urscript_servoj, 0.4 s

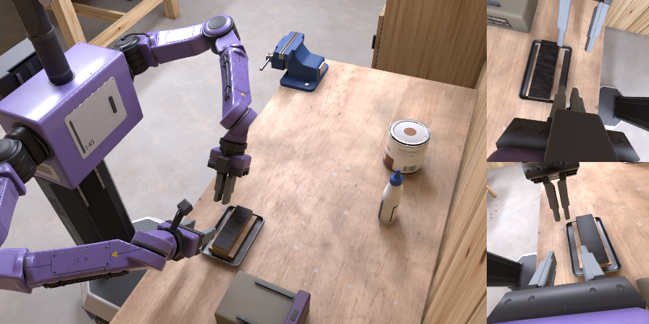R joints 93 60 84 98 117 69 -86, 524 -143 72, 1 77 -64, 100 -1 0, 47. L joints 105 28 75 90 -39 -62 -22, 524 -34 71, -1 -57 -82, -100 1 0, 13. Torso joints 685. Camera 965 -623 949, -37 59 -72, 89 45 -8
servoj([1.6287, 1.0472, 1.4592, 1.7049, 2.0377, 1.2122, -1.4946]) # right
rq_move(128) # right
servoj([1.8247, 0.4917, 1.3101, 1.5779, -0.6751, -1.0856, -0.3909]) # left
rq_move(221) # left
set_torso([0.685])

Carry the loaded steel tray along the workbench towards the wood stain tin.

servoj([1.6186, 1.0458, 1.4563, 1.7018, 2.0394, 1.2040, -1.5019]) # right
rq_move(220) # right
servoj([1.8153, 0.4905, 1.3052, 1.5776, -0.6843, -1.0745, -0.3979]) # left
